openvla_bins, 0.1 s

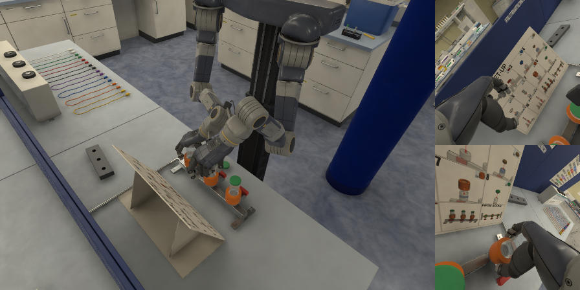R -109 49 1094, -5 73 69, -99 -10 4, 63, tips 15 7 124, 24 85 125, 6 85 125, -10 41 58, -22 41 52. L -32 80 811, -4 73 68, 95 -19 26, 56, tips 15 -11 124, 24 -82 126, 6 -82 125, -10 -40 66, -22 -39 59. Base. Camera 895, 4 -73 -68

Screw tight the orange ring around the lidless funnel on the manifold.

128 128 127 129 110 111 168 128 128 128 128 128 128 128 128 128 128 128 128 128 127 128 128 128 128 128 128 128 149 128 128 128 128 128 128 128 128 128 128 128 128 128 128 128 128 128 128
